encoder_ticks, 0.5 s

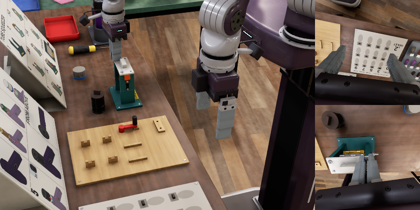R joints 4 34 36 87 1 22 168, 449 -212 126, 1 0 -100, 13 -99 0, 7. L joints 26 10 32 108 0 31 -26, 356 332 250, 0 0 -100, 0 100 0, 94. Torso joints 869. Base. Camera 664 967 767, -23 -79 -57, -96 29 0
2090,2440,2452,3043,2056,2300,3963,7,2344,2156,2408,3271,2052,2406,1749,94,869,0,0,2048

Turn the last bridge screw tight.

2090,2439,2452,3044,2055,2300,3974,22,2343,2157,2408,3271,2052,2406,1749,94,869,0,0,2048
